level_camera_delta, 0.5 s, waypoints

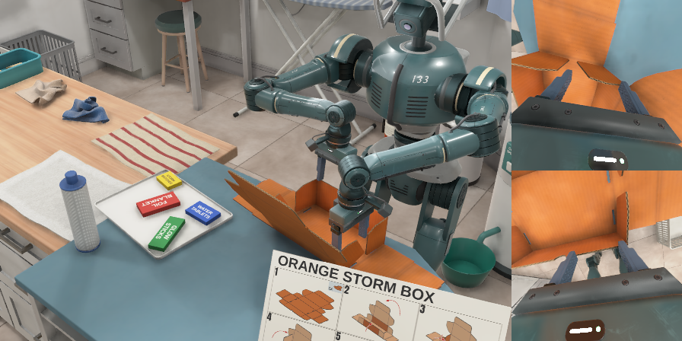R 174 981 1400, -9 99 -8, -67 0 75, 76. L 193 986 1151, 1 100 2, -74 2 -67, 86. Base. Camera 1086, -2 55 83, 100 4 0

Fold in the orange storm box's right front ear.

R499517499503500500501 L538503534503498496499 B500500500
